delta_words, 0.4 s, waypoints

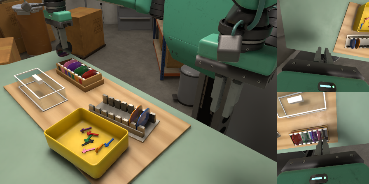R -278 280 737, 2 100 -3, -73 4 69, 4. L 154 231 297, 1 100 0, -73 1 68, 12. Camera 1267, 0 56 83, 100 0 0

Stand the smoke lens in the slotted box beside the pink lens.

R right 1 down 18 tipaway 0 close 4 L right 0
